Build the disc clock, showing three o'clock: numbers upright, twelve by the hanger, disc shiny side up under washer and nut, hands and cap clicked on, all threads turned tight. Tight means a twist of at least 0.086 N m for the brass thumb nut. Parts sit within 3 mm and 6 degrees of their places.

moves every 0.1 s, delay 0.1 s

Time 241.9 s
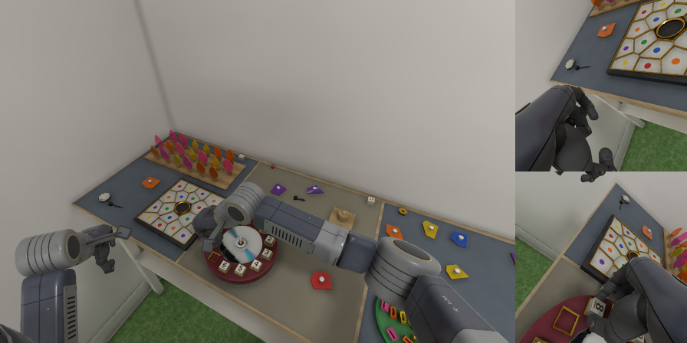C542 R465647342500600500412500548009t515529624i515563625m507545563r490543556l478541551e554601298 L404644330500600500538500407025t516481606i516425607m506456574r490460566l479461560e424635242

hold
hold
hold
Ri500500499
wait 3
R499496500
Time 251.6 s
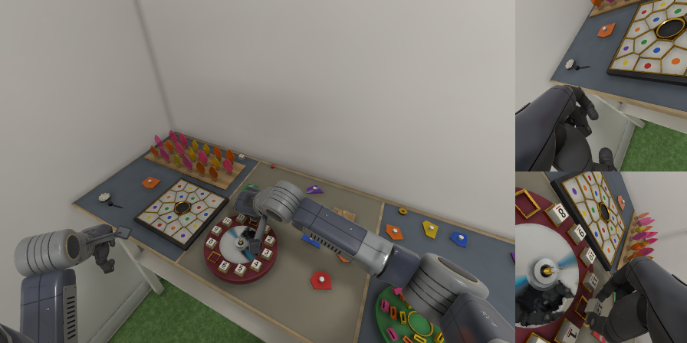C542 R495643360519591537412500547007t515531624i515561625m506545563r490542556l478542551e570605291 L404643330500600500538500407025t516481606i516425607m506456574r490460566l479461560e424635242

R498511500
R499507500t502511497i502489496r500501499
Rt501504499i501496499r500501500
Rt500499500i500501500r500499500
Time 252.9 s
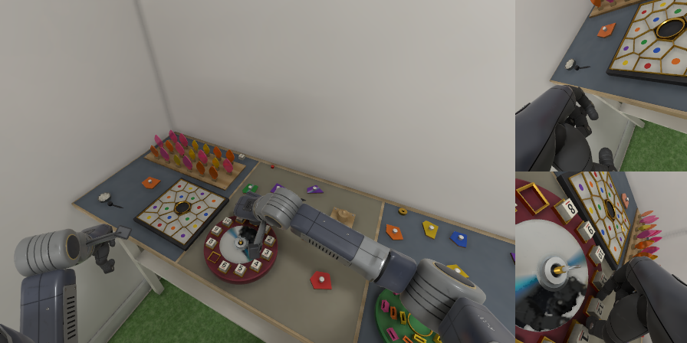C542 R495647360519591537412500547013t515527624i515566625m506544564r490541557l478542552e570607290 L404643330500600500538500407025t516481606i516425607m506456574r490460566l479461560e423635242

Rm500500502r500500503l500500501
Ri500502500l500500501
R498497500m500499501l500500502
R498493500m500499501r500499501
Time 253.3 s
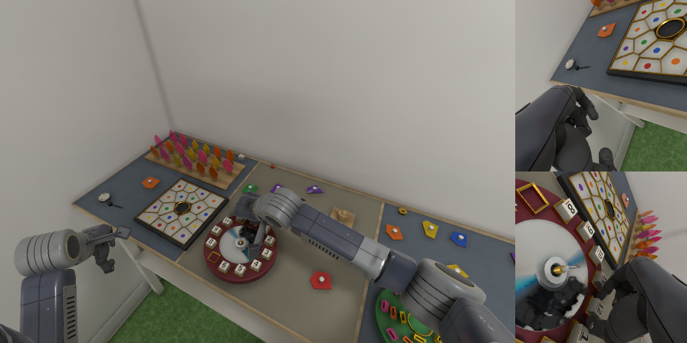C542 R495647360519591537412500547013t515527624i515566625m506544568r490541561l478542553e570607290 L404643330500600500538500407025t516481606i516425607m506456574r490460566l479461560e423635242

R498490500m500500502
R499491500m500500502r500500502l501498503
R499495500m500500502r500500502l501498503
Rt500499500i500499500m500500502r500500502
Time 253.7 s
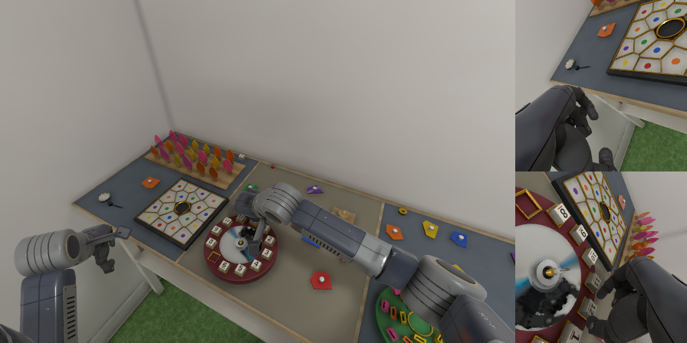C542 R494643360519591537412500547014t515527624i515568625m507544570r490541562l478541555e570605291 L404643330500600500538500407025t516481606i516425607m506456574r490460566l479461560e424635242

Rm500500502r500500502l501499502
Rm500500502r500500502l500500502
Rm500500502
Rt500496501i499506501
Rt500485502i499518502
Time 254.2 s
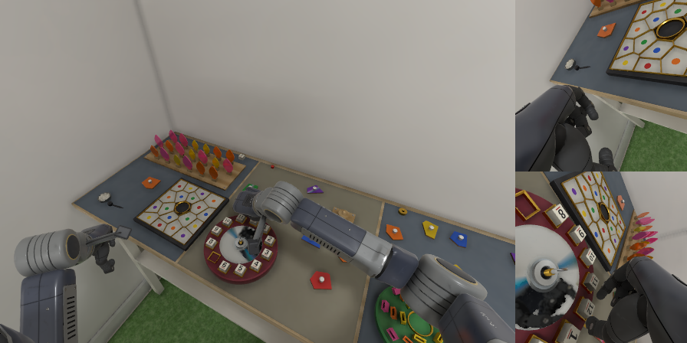C542 R494643360519591537412500547014t515526624i515568625m507543573r490541566l478539559e570605291 L404643330500600500538500407025t516481606i516425607m506456574r490460566l479461560e424635242

Rt500472501i500527501
Rt500468498i500531497
Rt500476497i501521496
hold
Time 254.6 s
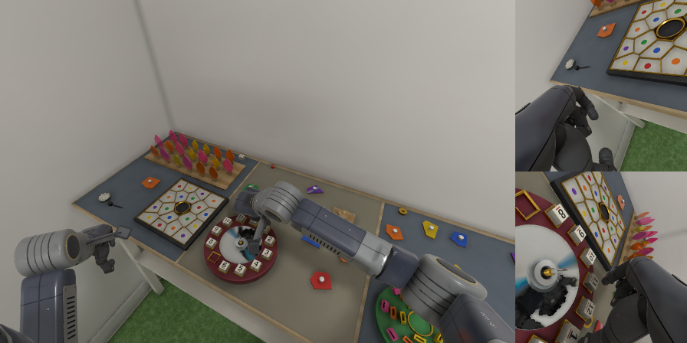C542 R494643360519591537412500547060t515496625i515600626m507543574r490541566l478539559e570605291 L404643330500600500538500407025t516481606i516425607m506456574r490460566l479461560e424635242

hold
hold
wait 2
R501498500500502500500t500504501i500490502
R506495501499505500500t500511501i500482498
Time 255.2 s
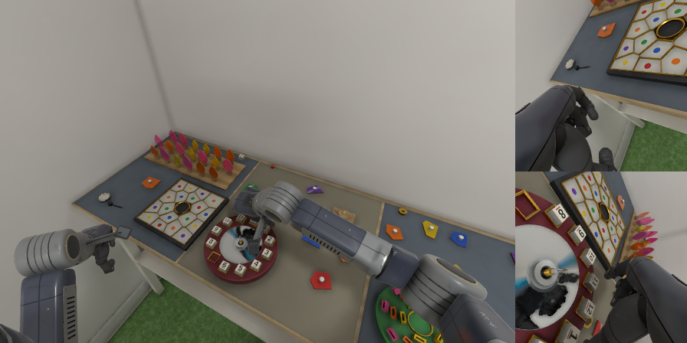C542 R495643360520591537412500547071t515488623i515605624m507543574r490541566l478539559e570605291 L404643330500600500538500407025t516481606i516425607m506456574r490460566l479461560e424635242

R518494502498512501500t500514501i500483496
R530496504497520502500t500512498i500487488
R542500506495527504500t500510493i501488485e522509483
R551503507495533506500t500512485i501489488e523510480
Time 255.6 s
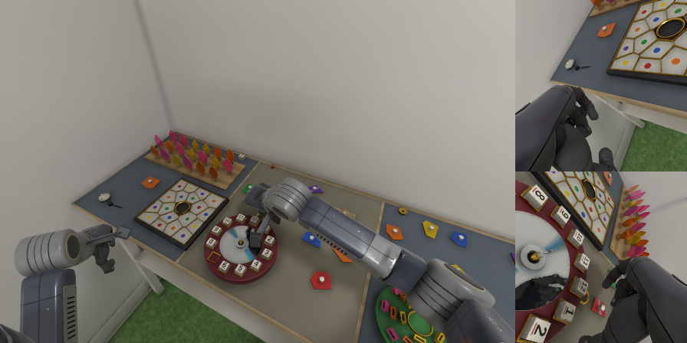C542 R505640361524593529425499566044t515504623i515583616m507543574r490541566l478539559e572606290 L404643330500600500538500407025t516481606i516425607m506456574r490460566l479461560e424635242

R555505507496535507500t501511485i501497494
R555505508496536507500t501511489i500498499
R555506508497536507500t499500501i500497500
R556506507498536507500t499501503i501493499m500500499r500500498l501500499e515509481
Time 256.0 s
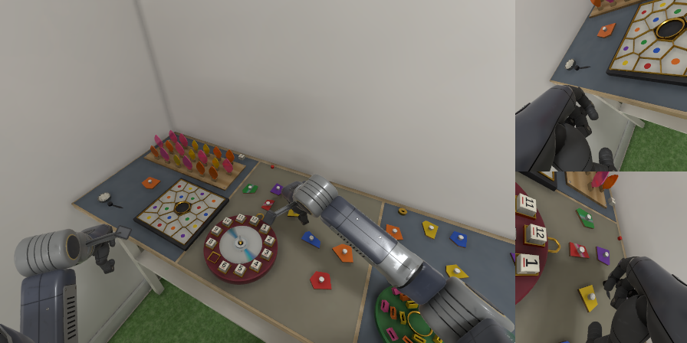C542 R529642364523597509469499595027t516518608i516576608m507543574r490541566l478539559e577610284 L404644330500600500538500407025t516481606i516425607m506456574r490460566l479461560e423635242

R557505506500536507500t500502498i500498500m500500501r500499500l501500500e515507483
R557504506501536507500t501502495
R556505506501535507500r500500501
R556505506502535506500t501502499
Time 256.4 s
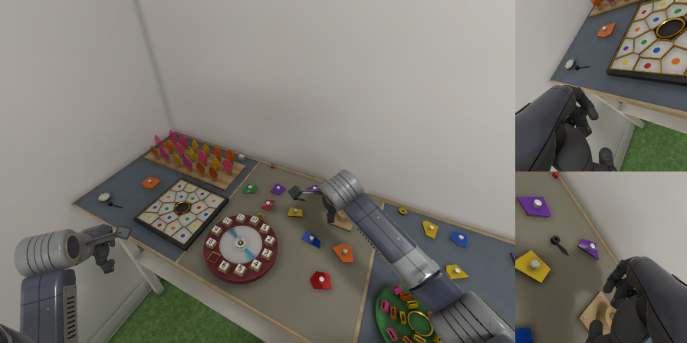C542 R554644366513599499523498597024t516519607i517572608m507543574r490540566l479539559e580613279 L404643330500600500538500407025t516481606i516425607m506456574r490460566l479461560e423635242

R557505505504536506500i500497499m500500499e509501492
R556505505505536506500t500502500i500501500m499500500e509499495
R556505505505536505500i500501500e507497498
R556505505506535504500e506494502
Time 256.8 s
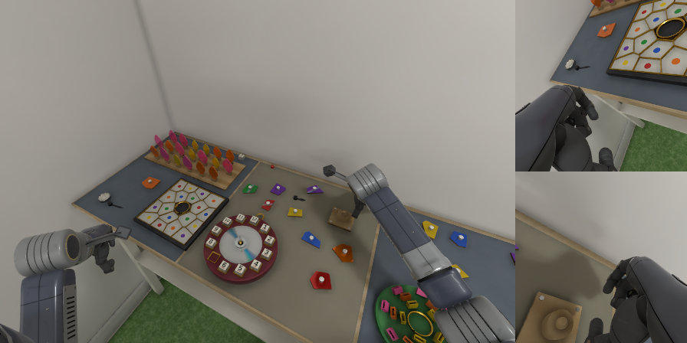C542 R579647369503600500570498571022t517520606i517572607m506543574r490540566l479539559e581613278 L404643330500600500538500407025t516481606i516425607m506456574r490460566l479461560e423635242

R556505504507535503500e506491505
R554505504507535502500
R547506503506531501500
R538506502505526500500
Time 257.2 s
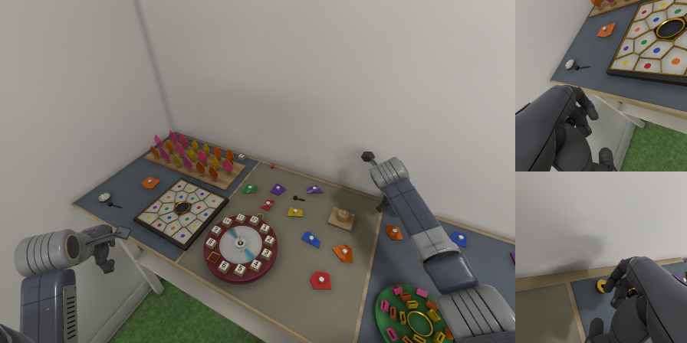C542 R604649372500600509597498526022t516521606i517573607m506543574r490540566l479539559e582609281 L404644330500600500538500407025t516481606i516425607m506456574r490460566l479461560e423635242

R525506501504518499500
R513504501503509499500
R505502500501504499500
hold
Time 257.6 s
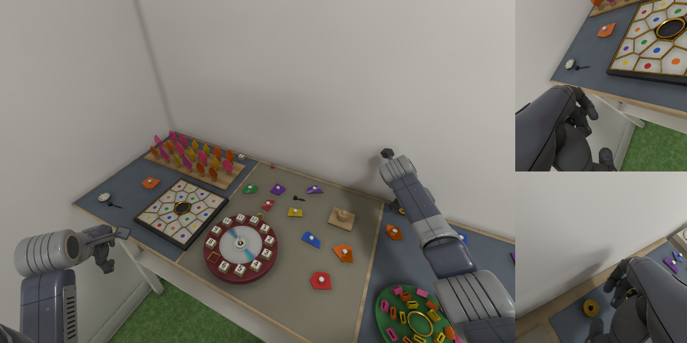C542 R614651372502599514600497503022t516521606i517573607m506543574r490540566l479539559e581605286 L404644330500600500538500407025t516481606i516425607m506456574r490460566l479461560e423635242

hold
hold
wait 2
R498499498
hold
